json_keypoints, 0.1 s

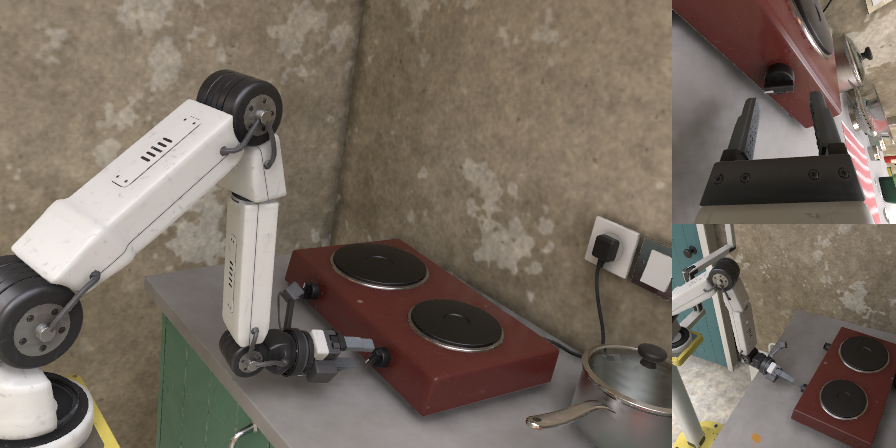R 586 39 58, 97 -12 -20, 12 -51 85, 46. Camera -20 -653 618, 57 74 -36, 81 -56 13
{"arm": {"points": [469.6, 53.2, 82.3, 582.4, 55.5, 29.8, 590.0, 21.9, 86.1]}}

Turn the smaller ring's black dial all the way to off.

{"arm": {"points": [473.2, 53.6, 80.5, 585.9, 55.9, 27.8, 593.6, 22.4, 84.1]}}
